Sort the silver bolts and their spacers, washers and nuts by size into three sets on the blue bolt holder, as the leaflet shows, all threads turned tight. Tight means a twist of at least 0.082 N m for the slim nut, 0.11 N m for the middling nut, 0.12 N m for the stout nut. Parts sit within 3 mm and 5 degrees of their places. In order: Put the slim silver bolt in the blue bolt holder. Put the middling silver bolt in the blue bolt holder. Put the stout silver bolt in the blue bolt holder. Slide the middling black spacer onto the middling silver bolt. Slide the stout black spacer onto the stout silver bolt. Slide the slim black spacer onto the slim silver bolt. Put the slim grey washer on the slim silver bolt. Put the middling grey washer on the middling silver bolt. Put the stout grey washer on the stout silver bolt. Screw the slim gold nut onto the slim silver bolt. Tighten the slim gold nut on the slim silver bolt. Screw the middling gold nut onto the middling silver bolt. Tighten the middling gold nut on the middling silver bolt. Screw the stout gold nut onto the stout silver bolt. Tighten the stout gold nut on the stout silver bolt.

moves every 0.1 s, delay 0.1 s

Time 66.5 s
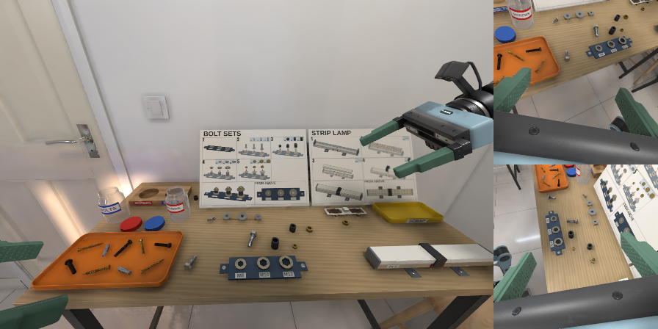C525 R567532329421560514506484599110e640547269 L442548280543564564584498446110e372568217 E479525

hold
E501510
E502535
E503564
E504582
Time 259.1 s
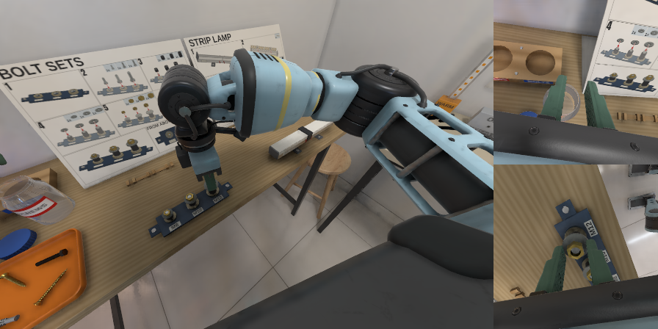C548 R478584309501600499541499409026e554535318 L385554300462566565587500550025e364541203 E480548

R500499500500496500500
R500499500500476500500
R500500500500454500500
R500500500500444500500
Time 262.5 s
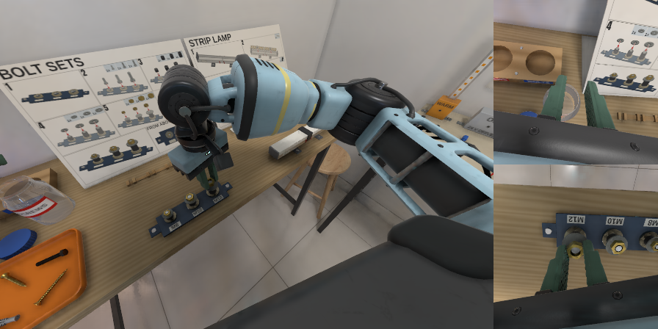C548 R478584309501600499442500419019e554541318 L385554300462566565587500550025e364541203 E480548

R500500500500504500500
R500500501500524500496e500496500
R500500501500546500500
R500501501500556500500
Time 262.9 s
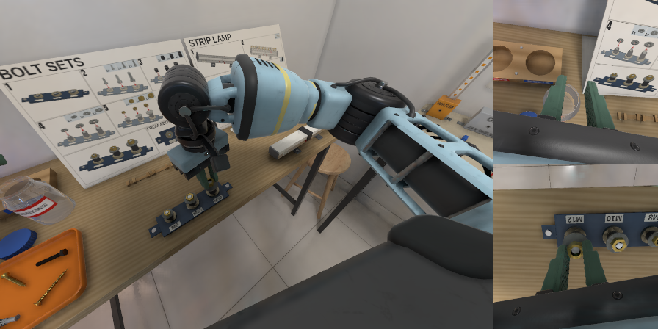C548 R478584309501600499430500429019e554540318 L385554300462566565587500550025e364541203 E480548

R500501500500558500500
R500500500500558500500
R500500500500557500500
R500500500500558500500e500497500
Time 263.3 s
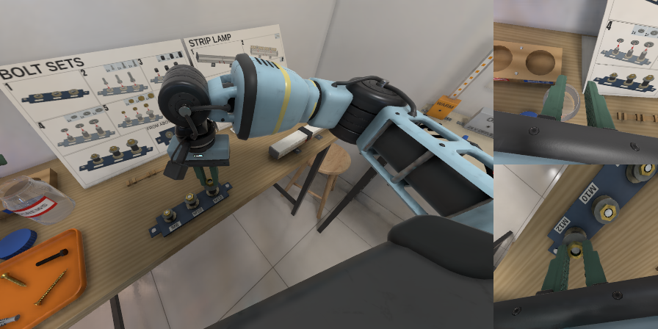C548 R478584309501600499400501506018e554540319 L385554300462566565587500550025e364541203 E480548

R500500500500558500500
R500500500500558500500
R500500500500558500500
R500500500500557500500
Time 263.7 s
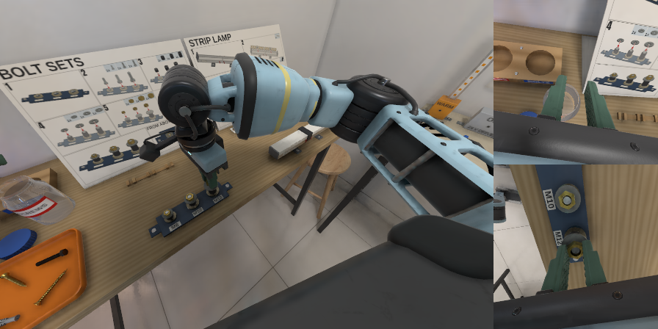C548 R478584309501600499441501581018e554539319 L385554300462566565587500550025e364541203 E480548

R500500500500557500500e500496500
R500500500500558500500
R500500500500558500500
R499500500500558500500
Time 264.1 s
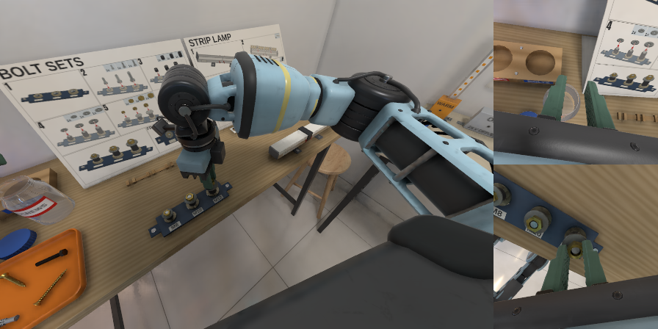C548 R478584309501600499523501597018e554538318 L385554300462566565587500550025e364541203 E480548

R499500500500558500500
R500500500500558500500
R500500500500557500500e501496500
R500500500500557500500
